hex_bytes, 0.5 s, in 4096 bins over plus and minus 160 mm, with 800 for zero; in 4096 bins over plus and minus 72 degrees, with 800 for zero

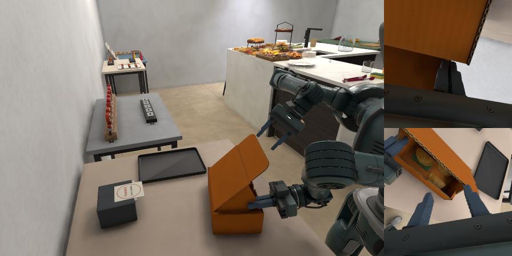R 248 409 728, -62 78 -4, -66 -50 56, 55. L 168 543 567, -98 18 -3, 3 3 -100, 2. Base. Camera 657, -1 44 90, 100 3 0

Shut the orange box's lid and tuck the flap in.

A4DA267EA8267C25B77F0800800800800800800FEE800800800
